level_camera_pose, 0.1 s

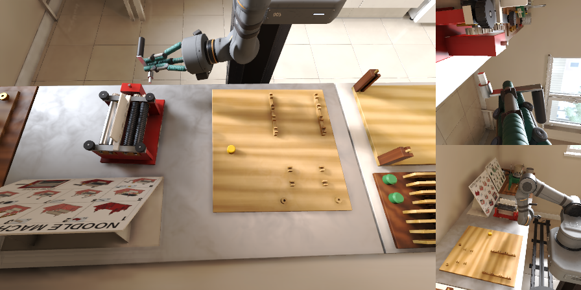R -205 509 475, -95 31 5, -28 -73 -62, 9. Base. Camera 632, 2 93 38, 100 -2 0
R449627369405531505472427438009 B500500500

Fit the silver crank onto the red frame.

R440628369403522504479418448000
